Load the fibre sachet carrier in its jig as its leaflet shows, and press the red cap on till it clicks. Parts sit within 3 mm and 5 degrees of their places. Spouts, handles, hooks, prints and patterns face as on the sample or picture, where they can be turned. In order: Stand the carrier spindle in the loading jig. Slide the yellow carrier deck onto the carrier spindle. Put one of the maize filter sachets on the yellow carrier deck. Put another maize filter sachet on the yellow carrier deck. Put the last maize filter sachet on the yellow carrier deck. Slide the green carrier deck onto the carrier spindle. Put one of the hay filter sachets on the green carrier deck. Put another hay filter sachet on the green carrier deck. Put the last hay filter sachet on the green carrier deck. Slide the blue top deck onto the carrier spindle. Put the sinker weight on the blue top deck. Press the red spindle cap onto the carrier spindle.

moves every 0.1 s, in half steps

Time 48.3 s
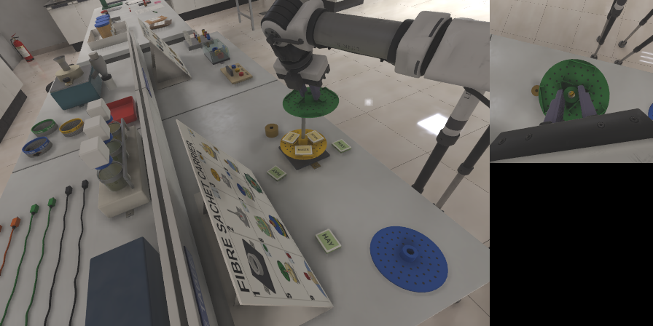C544 R532586395529589535578499437026e585539315

R479538535502494502500
R489540514
R497528504500500500500
R500514500
hold
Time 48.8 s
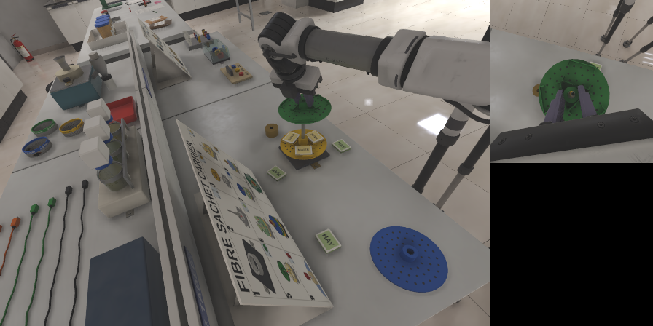C544 R530593398528589536579500438026e581543317

hold
hold
R500506500
R498514500500498500500
R498520500
R498520500
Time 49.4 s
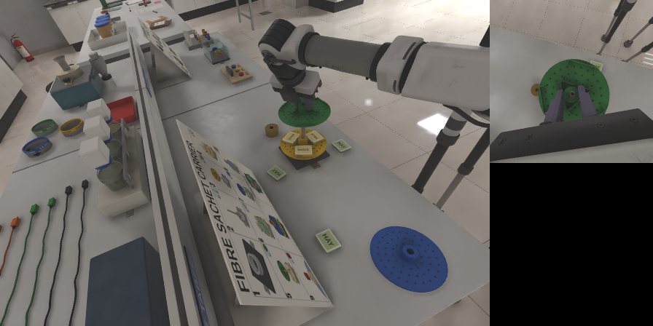C544 R530596398528589536579500439026e581544317

R500520500
R500522500
R500526500
R500534500
R500552500
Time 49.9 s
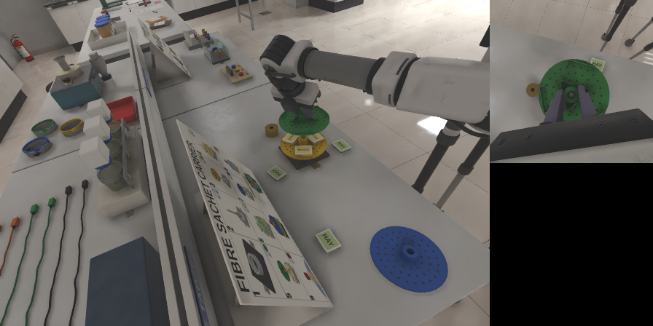C544 R530604398528589536579500439026e580547316

R500566500e494526497
R500564500e494524499
R500552500
R500536500
R500524500
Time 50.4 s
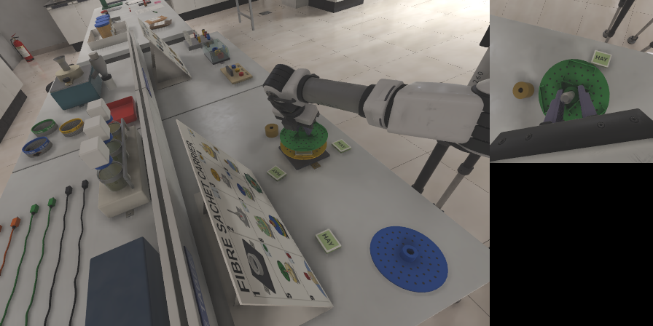C544 R530618398528589536579500439026e579554316

R500512500
hold
hold
R500498500500500500535
hold
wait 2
